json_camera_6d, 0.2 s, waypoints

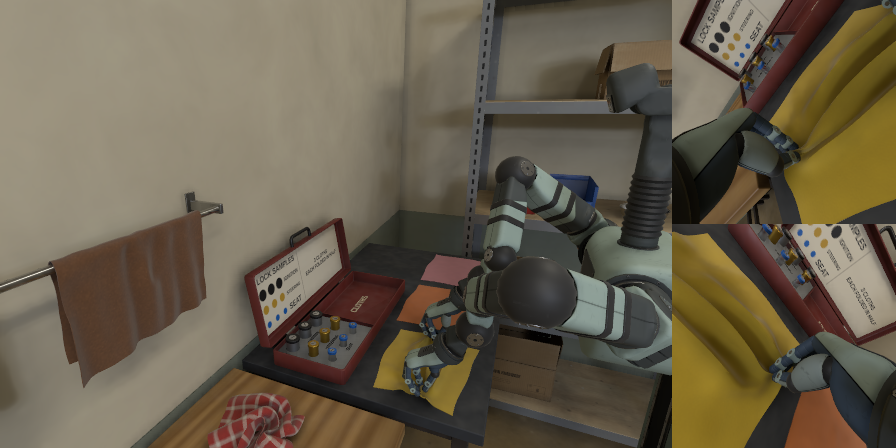R 261 294 1025, 2 95 30, -91 -11 41, 0, tips 9 36 103, 18 41 105, 3 56 104, -11 43 102. L 182 350 858, 0 95 31, 91 13 -40, 0, tips 11 -27 104, 17 -37 104, 4 -43 103, -11 -38 102. Base. Camera 616, -2 -95 -30
{"right": {"position": [0.261, 0.294, 1.025], "rotation": [-0.423, 0.282, -0.861, -0.906, -0.109, 0.409], "gripper": 0.000, "thumb": [0.009, 0.036, 0.103], "index": [0.018, 0.041, 0.105], "middle": [0.003, 0.056, 0.104], "ring": [-0.011, 0.043, 0.102]}, "left": {"position": [0.182, 0.350, 0.858], "rotation": [0.424, -0.280, 0.861, 0.906, 0.133, -0.403], "gripper": 0.000, "thumb": [0.011, -0.027, 0.104], "index": [0.017, -0.037, 0.104], "middle": [0.004, -0.043, 0.103], "ring": [-0.011, -0.038, 0.102]}, "base": [0.000, 0.000, 0.000]}

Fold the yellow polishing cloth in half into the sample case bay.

{"right": {"position": [0.261, 0.282, 1.021], "rotation": [-0.426, 0.283, -0.859, -0.904, -0.111, 0.412], "gripper": 0.000, "thumb": [0.015, 0.056, 0.094], "index": [0.016, 0.026, 0.098], "middle": [0.003, 0.054, 0.103], "ring": [-0.011, 0.043, 0.102]}, "left": {"position": [0.181, 0.339, 0.855], "rotation": [0.424, -0.280, 0.861, 0.906, 0.135, -0.402], "gripper": 0.000, "thumb": [0.015, -0.054, 0.092], "index": [0.015, -0.023, 0.096], "middle": [0.004, -0.039, 0.101], "ring": [-0.010, -0.038, 0.102]}, "base": [0.000, 0.000, 0.000]}
